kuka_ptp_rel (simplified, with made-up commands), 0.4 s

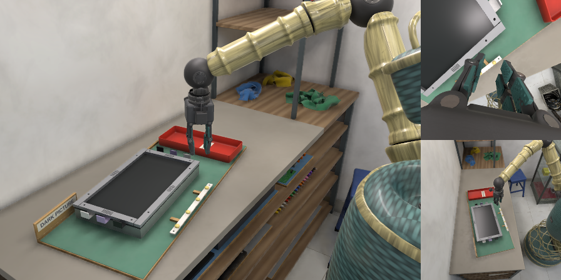R joints 150 23 32 106 -38 -63 83, 694 -146 162, 0 0 -100, -69 -73 0, 34. Torso joints 434. Camera 29 712 741, 52 -72 -46, -80 -59 1

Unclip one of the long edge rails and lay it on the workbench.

PTP_REL {A1 -0.74, A2 -7.37, A3 -0.47, A4 -2.41, A5 6.19, A6 2.80, A7 15.72}
